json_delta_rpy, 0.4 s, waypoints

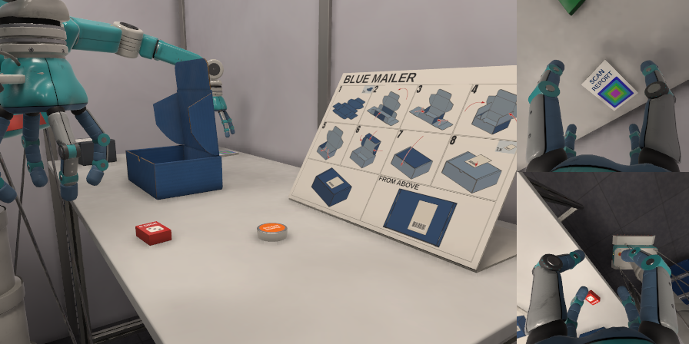R 359 -355 147, 1 1 -100, -71 71 1, 70, tips 0 -42 123, 42 0 123, 0 42 123, -42 0 123. L 428 645 82, 0 -1 -100, -62 78 -1, 126, tips 0 72 123, 73 0 123, 0 -73 123, -72 0 123. Base. Camera 577 -775 244, 0 98 -21, 100 0 -2

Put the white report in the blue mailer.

{"right": {"position": {"x": 0.0, "y": 0.0, "z": 0.1}, "grip": 0.56, "thumb": {"thumb_x": 0.0, "thumb_y": -0.2, "thumb_z": 0.0}, "index": {"index_x": 0.3, "index_y": 0.0, "index_z": 0.0}, "middle": {"middle_x": 0.0, "middle_y": 0.4, "middle_z": 0.0}, "ring": {"ring_x": -0.7, "ring_y": 0.0, "ring_z": 0.3}}, "left": {"position": {"x": 17.6, "y": 10.8, "z": -21.7}, "rotation": {"roll": 0.6, "pitch": -0.5, "yaw": 0.2}, "thumb": {"thumb_x": 0.0, "thumb_y": -0.1, "thumb_z": 0.0}, "index": {"index_x": -0.1, "index_y": 0.0, "index_z": 0.1}, "middle": {"middle_x": 0.0, "middle_y": 0.1, "middle_z": 0.1}, "ring": {"ring_x": 0.1, "ring_y": 0.0, "ring_z": 0.1}}, "base": {"forward": -0.3, "left": 0.0, "turn_left": 0.0}}
